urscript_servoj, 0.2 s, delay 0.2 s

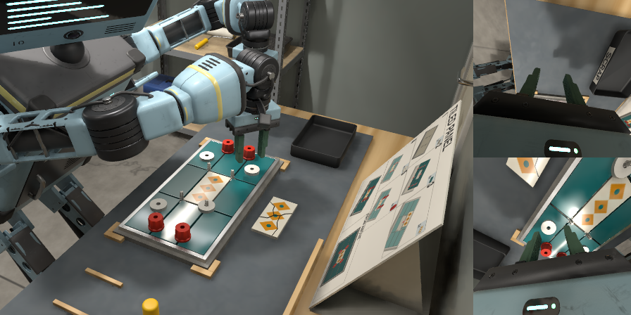R joints 135 -11 -87 55 101 -98 -75, 536 108 90, 0 0 -100, -62 -78 0, 46. L joints 154 68 -100 115 -72 102 133, 433 347 122, 1 1 -100, 100 -8 1, 47. Torso joints 326. Base. Camera 874 -708 666, -34 76 -55, 90 44 4
servoj([2.3648, -0.1922, -1.5238, 0.9551, 1.7553, -1.7033, -1.3070]) # right
rq_move(149) # right
servoj([2.6896, 1.1810, -1.7508, 2.0021, -1.2507, 1.7848, 2.3258]) # left
rq_move(147) # left
set_torso([0.326])
set_base([0.000, 0.000, 0.0000])

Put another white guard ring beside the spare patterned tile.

servoj([2.3649, -0.1975, -1.5248, 0.9493, 1.7541, -1.7026, -1.3056]) # right
servoj([2.6886, 1.1864, -1.7514, 2.0009, -1.2524, 1.7844, 2.3199]) # left
set_base([0.000, 0.006, 0.0000])
